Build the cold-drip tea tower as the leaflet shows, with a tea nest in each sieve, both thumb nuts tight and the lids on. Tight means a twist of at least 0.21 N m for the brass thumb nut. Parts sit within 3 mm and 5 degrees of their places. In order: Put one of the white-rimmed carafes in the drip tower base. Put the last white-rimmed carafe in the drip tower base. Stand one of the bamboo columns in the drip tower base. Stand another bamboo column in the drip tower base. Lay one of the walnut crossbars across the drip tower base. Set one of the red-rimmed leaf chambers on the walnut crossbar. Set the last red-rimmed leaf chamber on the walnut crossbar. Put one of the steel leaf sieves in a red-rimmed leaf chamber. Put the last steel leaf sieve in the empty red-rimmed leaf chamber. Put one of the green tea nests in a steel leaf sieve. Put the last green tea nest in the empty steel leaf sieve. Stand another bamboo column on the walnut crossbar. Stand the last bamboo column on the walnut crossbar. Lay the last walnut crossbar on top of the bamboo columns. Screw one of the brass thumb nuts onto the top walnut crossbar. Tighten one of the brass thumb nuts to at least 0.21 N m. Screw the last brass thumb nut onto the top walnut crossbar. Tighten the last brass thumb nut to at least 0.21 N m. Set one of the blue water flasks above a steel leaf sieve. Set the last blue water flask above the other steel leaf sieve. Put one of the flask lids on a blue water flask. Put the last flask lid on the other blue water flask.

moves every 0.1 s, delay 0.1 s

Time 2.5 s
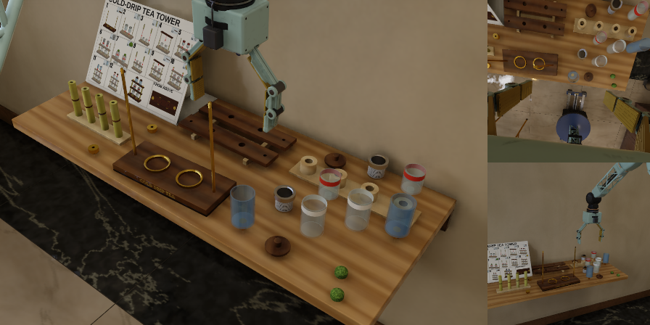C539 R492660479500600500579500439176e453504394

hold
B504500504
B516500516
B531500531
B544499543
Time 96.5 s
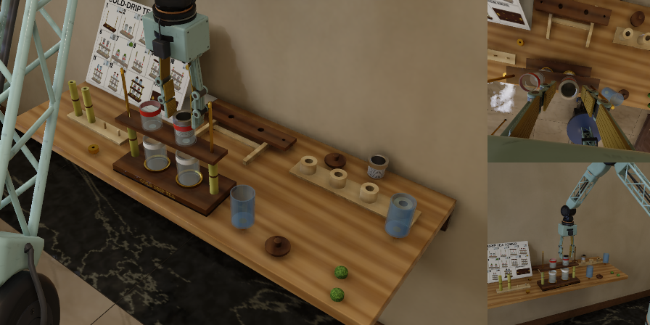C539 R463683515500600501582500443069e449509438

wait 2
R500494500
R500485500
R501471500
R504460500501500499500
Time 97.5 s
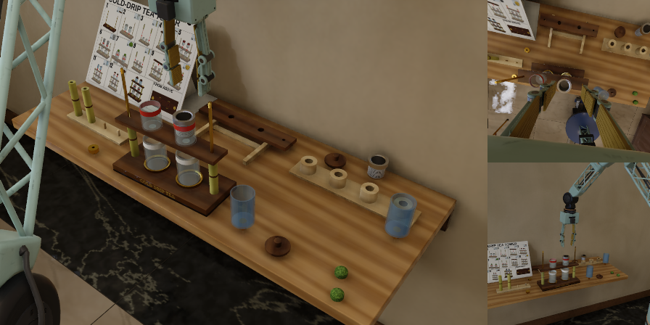C539 R470659516502600504582501443069e449498426

R552485505501500498500
R556495505501500498500
R557503505502500498500
R557509505502501498500
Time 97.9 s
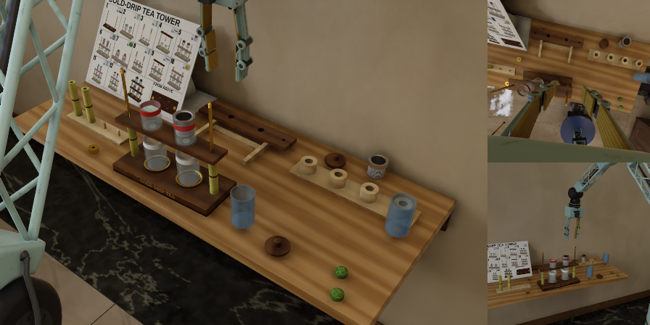C539 R492653518503600506582501443069e458498423

R555513505502501497500
R554516506503500497504
R554518505503500497500
R553519505503500497500
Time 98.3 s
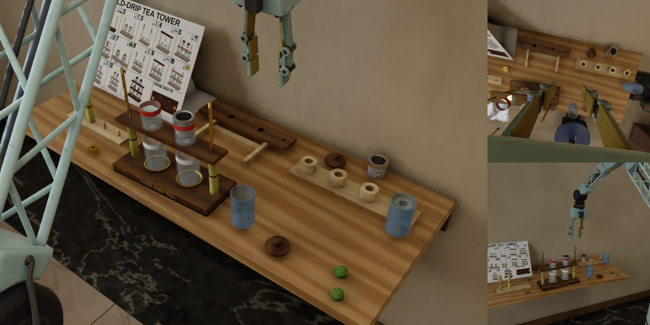C539 R515659520504600508582501443069e471504425

R552521505503500496500
R552522504
R552523505503501497500
R551525505503501497500
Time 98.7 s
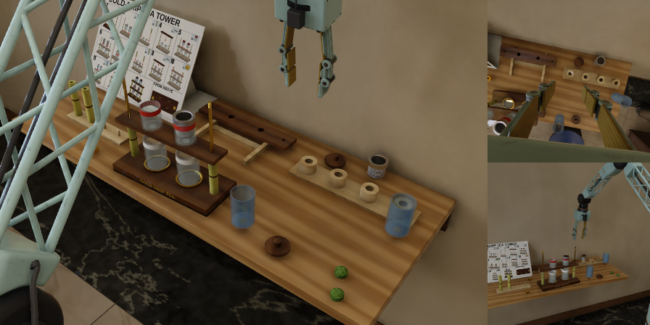C539 R540668522506599511582501443073e488515430

R550526504503500496500
R549529504503500496503
R548531504503500497500
R547533504503500497500
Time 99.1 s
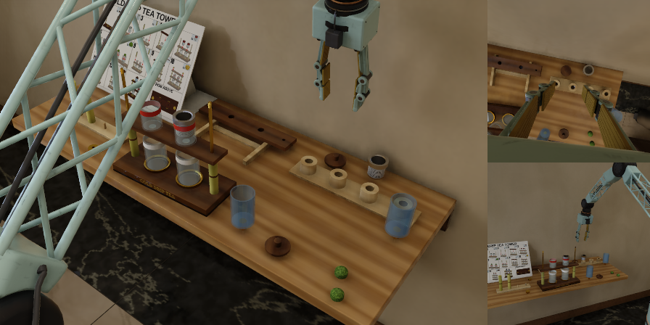C539 R561680523508599513582501443076e501527433

R544535504504500497500
R542538504504501496500
R538543504
R531547503503500497500
